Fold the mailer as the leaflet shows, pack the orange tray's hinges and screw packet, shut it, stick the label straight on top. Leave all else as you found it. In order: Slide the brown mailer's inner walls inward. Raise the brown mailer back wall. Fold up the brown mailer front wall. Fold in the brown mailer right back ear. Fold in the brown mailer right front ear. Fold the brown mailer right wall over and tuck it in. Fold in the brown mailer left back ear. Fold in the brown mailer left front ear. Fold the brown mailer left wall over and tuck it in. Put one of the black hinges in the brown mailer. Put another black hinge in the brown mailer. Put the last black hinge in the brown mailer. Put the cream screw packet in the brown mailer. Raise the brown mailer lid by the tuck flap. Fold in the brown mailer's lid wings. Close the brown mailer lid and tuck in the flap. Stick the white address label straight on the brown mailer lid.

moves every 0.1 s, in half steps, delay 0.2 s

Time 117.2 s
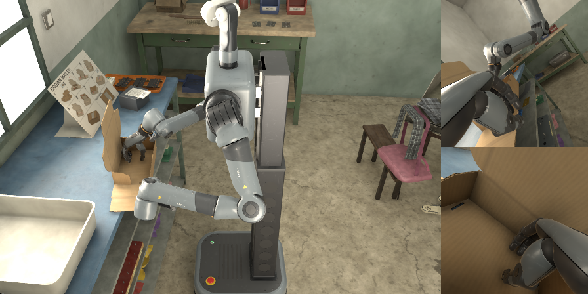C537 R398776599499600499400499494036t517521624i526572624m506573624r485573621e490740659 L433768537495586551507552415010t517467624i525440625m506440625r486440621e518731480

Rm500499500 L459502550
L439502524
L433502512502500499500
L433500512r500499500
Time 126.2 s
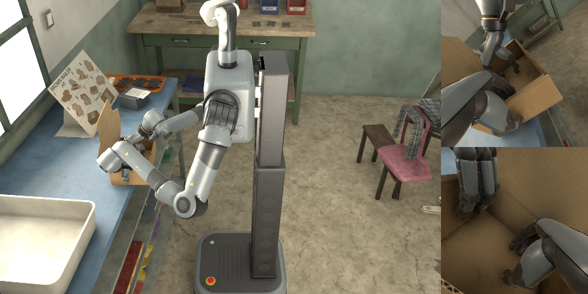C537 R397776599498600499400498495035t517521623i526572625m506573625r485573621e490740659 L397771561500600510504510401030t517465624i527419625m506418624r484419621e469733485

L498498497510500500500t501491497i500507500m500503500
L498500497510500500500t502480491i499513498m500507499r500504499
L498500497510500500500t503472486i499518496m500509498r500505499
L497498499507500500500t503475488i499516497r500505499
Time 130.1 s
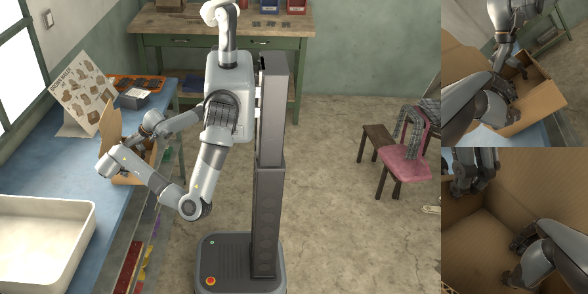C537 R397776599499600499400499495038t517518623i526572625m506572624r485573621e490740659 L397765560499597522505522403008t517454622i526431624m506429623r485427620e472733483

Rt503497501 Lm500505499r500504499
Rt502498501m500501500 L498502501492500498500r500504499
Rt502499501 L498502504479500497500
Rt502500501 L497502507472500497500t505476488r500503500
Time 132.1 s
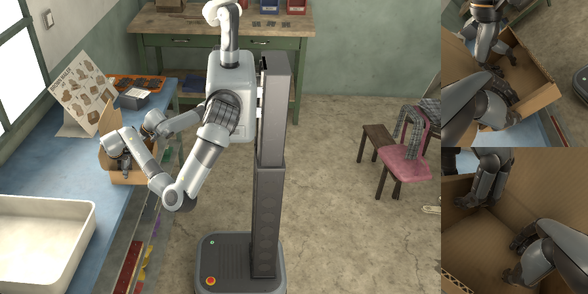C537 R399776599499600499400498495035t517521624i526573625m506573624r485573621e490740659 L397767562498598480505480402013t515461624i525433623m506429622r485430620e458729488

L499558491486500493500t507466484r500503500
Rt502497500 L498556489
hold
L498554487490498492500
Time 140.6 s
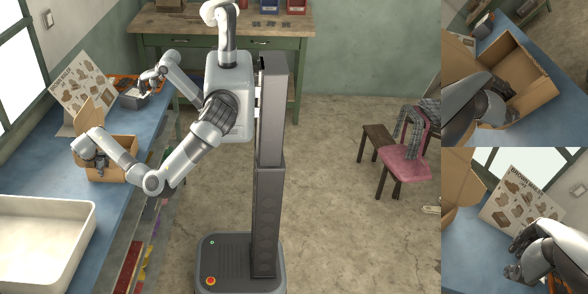C537 R407732664487599504405486527022t517528624i525566625m506566625r486566621e497746632 L371768564495599489497489401004t514454623i525434623m506432623r486432621e444722498

R497500499
hold
R502504499499500498500 Lt504481491i499510497m500503499r500504499
R518522495497496488500e524498528 L501506497t501493498i500503500m500501500r500501500
R536542493495490475500e543496556 Lt500501500i500499500m500499500r500499500
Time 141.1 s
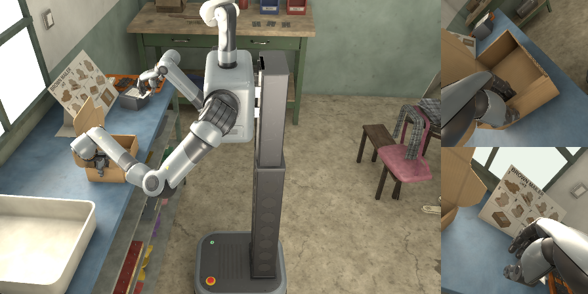C537 R407733664487599503405487527022t517528624i525566625m506566625r486566621e497746631 L371768564495599489497489401004t514454623i525434623m506432623r486432621e444722498

R545550491494488470500e547490565 L499504498t500501500i500499500
R542548491493490471500e542488558 Lt500501500i500498500m500498500r500498500
R525528495495494482500e524490535 Lt500502499i500498500m500497500r500497500
R508508497e508496512 L501496497t501507500i501494501m500494501r499494500
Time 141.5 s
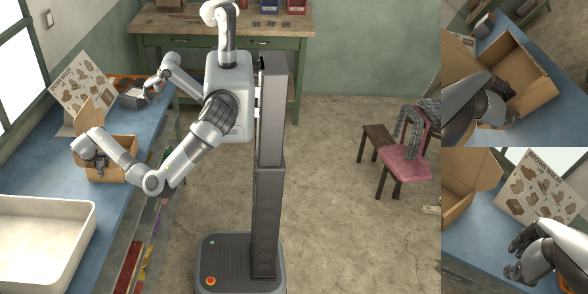C537 R416741662505600500402505521022t517528624i525566625m506566625r486566621e505745641 L371768564495599489497489401008t513456623i525433623m506431623r485431621e444722498

L501460497t502517500i501490501m500493501
L501420497t502518501m500495501r500498500
L502408496500498500500t502513501i500496501m500499501r500501500
L506422491502494499500i500501500m500502500r500503500
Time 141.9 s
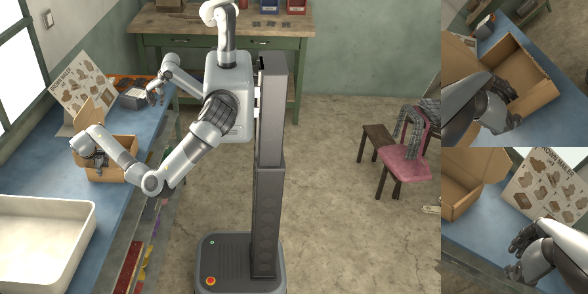C537 R418744662510599498402510519022t517528624i525566625m506566625r486566621e508744646 L371762564495599489497489401025t515467623i526425624m506424624r485425621e443721497

L508446480503484501500i500503500m500503500r500504500
L513470469507472503500i500504500m500504500r500504500
R502500499 L516484460509468503500i500504500m500504500
L518490459508466504500i500504500m500504500
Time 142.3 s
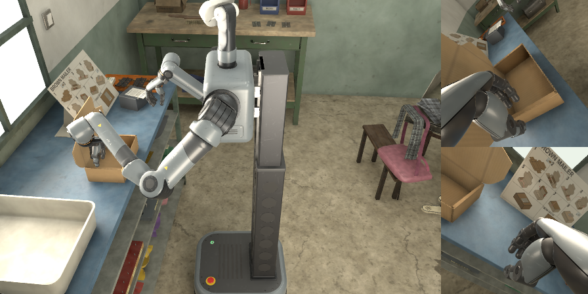C537 R418744662510599498402510519022t517528624i525566625m506566625r486566621e508744646 L372747561495599490506490401034t516476624i526424624m506426624r485428621e442718493

L516492460508466504500i500504500
L516492460508468504500i500503500
L519492460508468504500
L518492459507466503500i500501500
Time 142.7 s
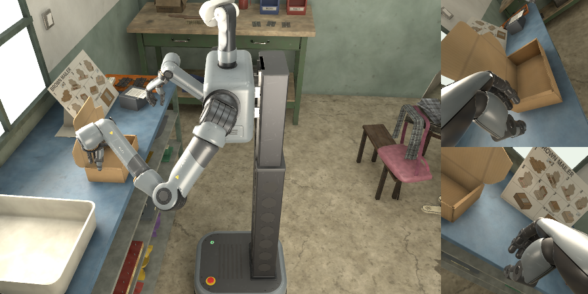C537 R418744662510599498402510519022t517528624i525566625m506566625r486566621e508744645 L376745552494600495532498405030t516476624i526429625m506430624r485430621e453723485

L518492459507466503500e553520486
L516490460508468504500
L517492462508468504500
L519492460508466504500
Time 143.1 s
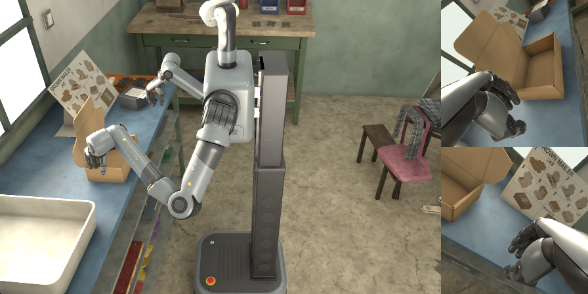C537 R418744662510599498402510519022t517528624i525566625m506566625r486566621e508744645 L380742542491600500558505418029t516476624i526431624m506430624r485430621e468728479

L518492459508466504500
L518492459507468503500
L517492462507468503500
L517492462508466504500
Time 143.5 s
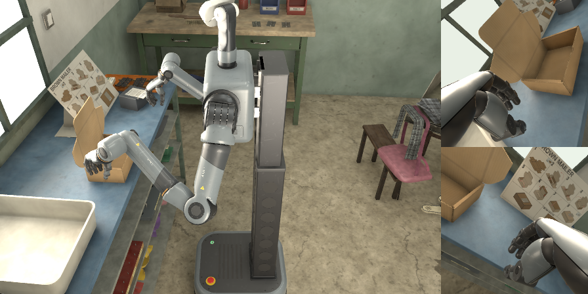C537 R418744662510599498402510519022t517528624i525566625m506566625r486566621e508744645 L384741534488599503574511434029t516476624i526431624m506430624r485430621e478731478

L516490460508466504500
L519492460508468504500
L519492460508468504500
L516492463505468504500
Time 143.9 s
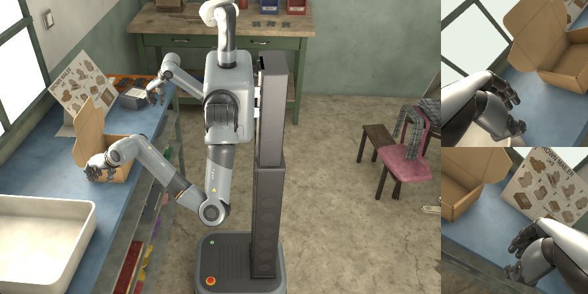C537 R418744662510599498402510519022t517528624i525566625m506566625r486566621e508744645 L388739525483598506589518459029t516476624i526431624m506430624r485430621e492734479

L510496479504480502500
L503500493500494500500
hold
hold
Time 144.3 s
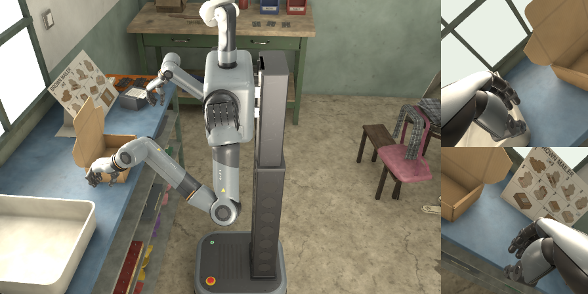C537 R418744662510599498402510519022t517528624i525566625m506566625r486566621e508744645 L390738519480598506594521473029t516476624i526431624m506430624r485430621e498735481

hold
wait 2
R502498499
hold
hold
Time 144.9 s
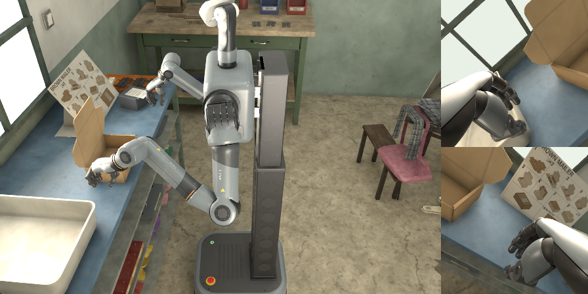C537 R418744662510599498402510519022t517528624i525566625m506566625r486566621e508744645 L390738519480598506594520473029t516476624i526431624m506430624r485430621e497735481

hold
B500500502
B500500506
B500500513
R500500500 B500500521
L501500497 B500500527
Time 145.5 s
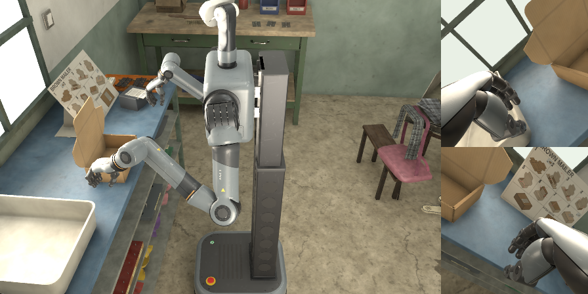C537 R418744661510599498402510518022t517528624i525566625m506566625r486566621e508744645 L391738519480598505594520473029t516476624i526431624m506430624r485430621e498735481

B500500533
R499500498 L502500499 B500500539
B500500545
B500500550
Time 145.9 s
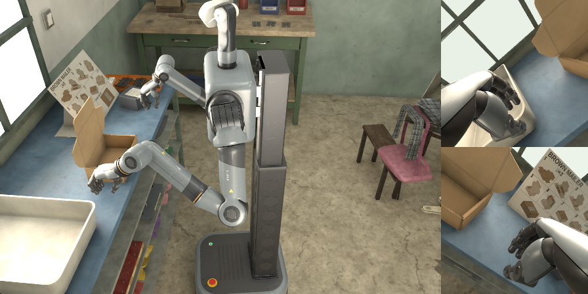C537 R410744652510599499401510509022t517528624i525566625m506566625r486566621e500744644 L396738507480598504596520482029t516476624i526431624m506430624r485430621e508735480

B500500555
B500500560
L502498499 B500500565
B500500569
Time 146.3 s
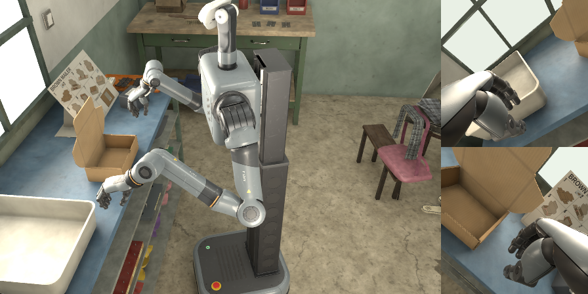C537 R399744635510599501401510493022t517528624i525566625m506566625r486566621e489744641 L409738490480598500598520498029t516476624i526431624m506430624r485430621e524735480

L502500499 B500500572
R501500497 B500500576
B500500579
B500500581
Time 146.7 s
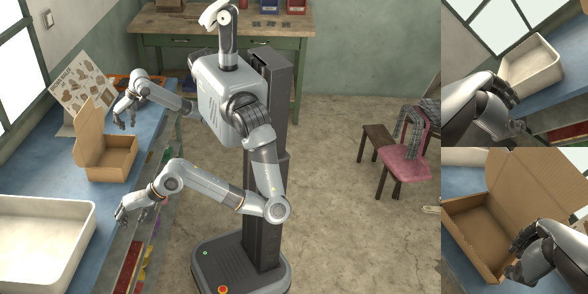C537 R390744612510599503404510475022t517528624i525566625m506566625r486566621e478744636 L426737472480598497597520516029t516476624i526431624m506430624r485430621e539735483

B500500582
B500500584
B500500585
B500500585
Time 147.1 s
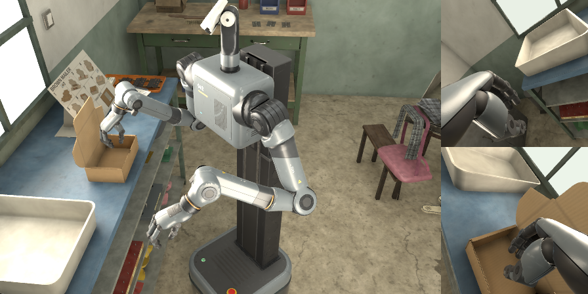C537 R384744577509599506414510450022t517528624i525566625m506566625r486566621e461744623 L458738452482598491589520542029t516476624i526431624m506430624r485430621e566735496

B500500584
B500500582
B500500581
B500500579
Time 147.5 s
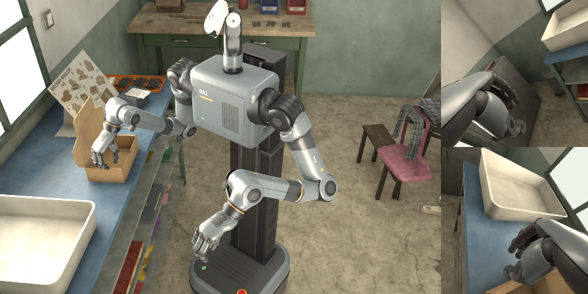C537 R388744544507599508430510429022t517528624i525566625m506566625r486566621e451744608 L491738442484598487575520563029t516476624i526431624m506430624r485430621e584735512

B500500576
B500500573
B500500569
R498500501 B500500565
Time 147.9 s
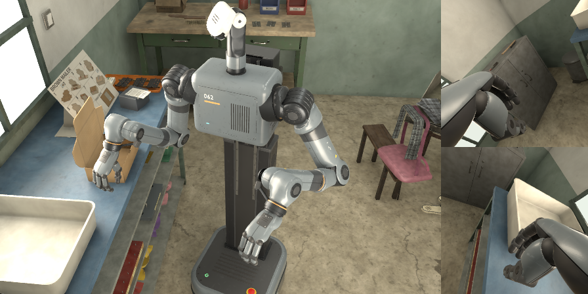C537 R398744519505599509446510416022t517528624i525566625m506566625r486566621e446744596 L520738440487598484560520577029t516476624i526431624m506430624r485430621e595735526

B500500560
B500500556
B500500550
B500500545
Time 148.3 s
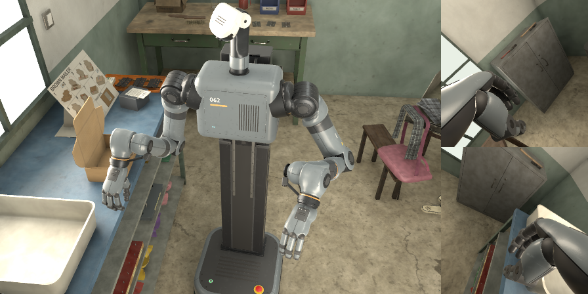C537 R411744496503599510464510407022t517528624i525566625m506566625r486566621e443744582 L547738444491598482543520588029t516476624i526431624m506430624r485430621e603735543

R499500503 L497500499 B500500539
B500500532
B500500525
B500500520
